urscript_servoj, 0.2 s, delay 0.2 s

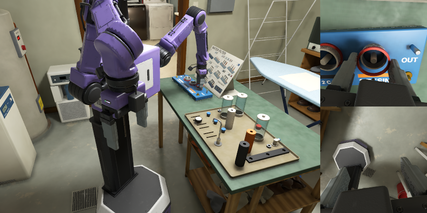R joints 170 -14 -35 100 47 -96 -8, 419 -383 416, 0 0 -100, 0 -100 0, 94. L joints 156 40 -73 108 35 -35 -47, 142 645 78, 0 0 -100, 69 -72 0, 58. Torso joints 725. Base. Camera 723 -674 736, -50 70 -51, 82 58 -1
servoj([2.9605, -0.2501, -0.6075, 1.7484, 0.8171, -1.6684, -0.1366]) # right
rq_move(0) # right
servoj([2.7192, 0.7002, -1.2757, 1.8857, 0.6187, -0.6142, -0.8267]) # left
rq_move(98) # left
set_torso([0.725])
set_base([0.000, 0.000, 0.0000])

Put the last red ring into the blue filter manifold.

servoj([2.7161, 0.7084, -1.2703, 1.8823, 0.6164, -0.6073, -0.8273]) # left
rq_move(125) # left
set_base([0.000, 0.000, 0.0001])
